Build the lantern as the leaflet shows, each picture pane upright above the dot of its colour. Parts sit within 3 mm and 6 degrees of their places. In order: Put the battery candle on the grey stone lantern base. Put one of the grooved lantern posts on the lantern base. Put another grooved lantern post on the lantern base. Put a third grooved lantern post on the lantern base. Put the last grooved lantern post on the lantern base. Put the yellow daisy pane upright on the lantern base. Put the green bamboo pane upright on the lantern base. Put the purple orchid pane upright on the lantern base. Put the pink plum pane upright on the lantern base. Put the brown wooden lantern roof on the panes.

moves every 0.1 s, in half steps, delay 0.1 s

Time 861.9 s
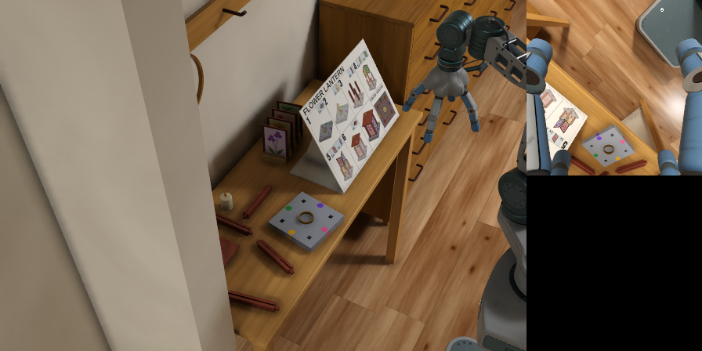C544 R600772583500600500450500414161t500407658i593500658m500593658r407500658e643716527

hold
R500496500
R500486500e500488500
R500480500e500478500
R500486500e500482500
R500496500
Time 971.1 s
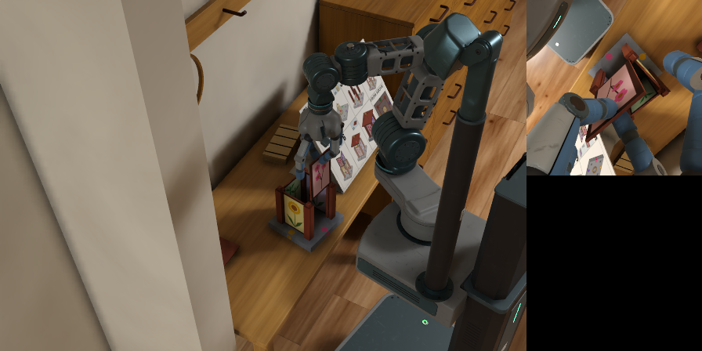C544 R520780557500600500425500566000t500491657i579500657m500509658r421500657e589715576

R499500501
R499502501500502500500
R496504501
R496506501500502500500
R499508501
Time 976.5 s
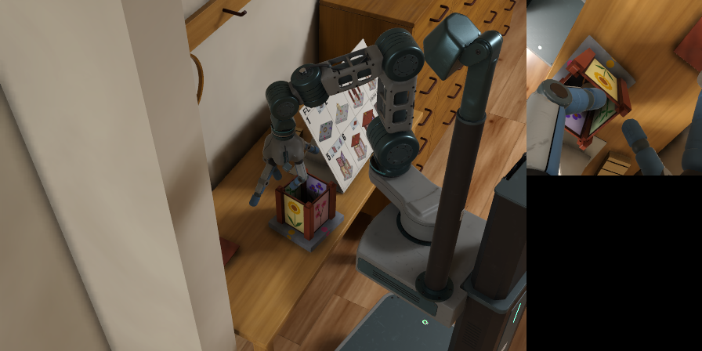C544 R494797554500600500426500567032t500475657i624500638m500526657r376500638e562713568

R370526462501506501500
R372530460500508503500
R375532463500508503500
R377538463500508503500
R380550463500510503500
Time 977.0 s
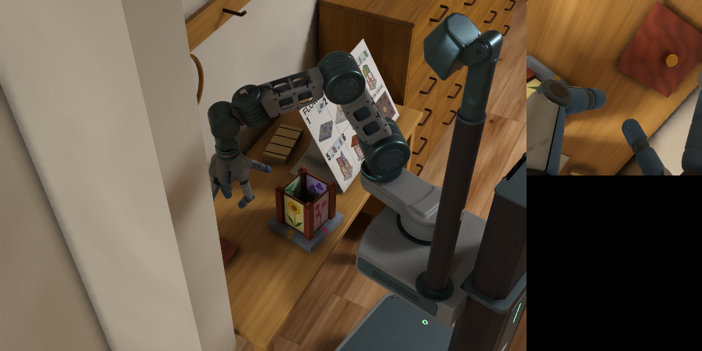C544 R460803544501600500430501571032t500475657i624500638m500526657r376500638e528721557

R391562466500510503500
R427580479500506503500
R465592490501504504500
R489578497
R499552499500502503500
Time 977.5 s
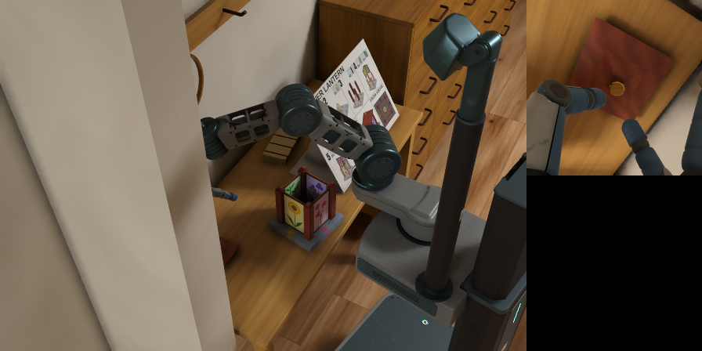C544 R437821538501600500435501576032t500475657i624500638m500526657r376500638e505735549

R500526500
hold
R500502500
hold
R500502500
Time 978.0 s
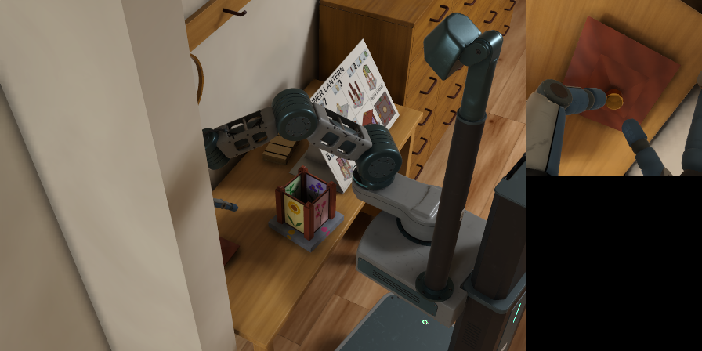C544 R437828537500600500436500576032t500475657i624500638m500526657r376500638e504737549

R499510501e494512503
R497522503
R497532500
R499534499
R500526500
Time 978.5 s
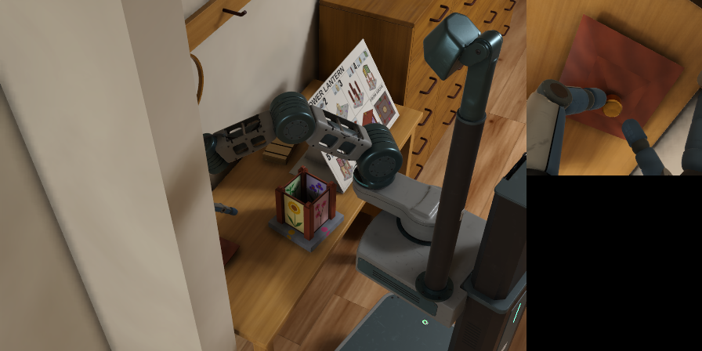C544 R436833538500600500436500576032t500475657i624500638m500526657r376500638e502740549

R500516503
R501508501
hold
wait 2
Rt500504500m500495500
hold
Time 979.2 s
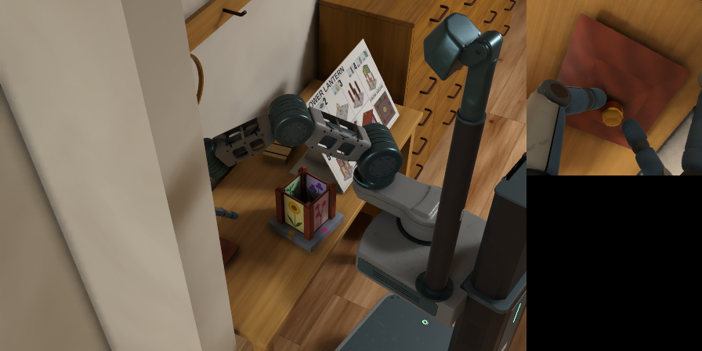C544 R436837538500600500436500576032t500475657i624500638m500526657r376500638e501742549

Rt500504500m500495500
Rt500504500m500495500
Rt500499500m500495500
Rt500499500m500495500
Rt500503499m500496498
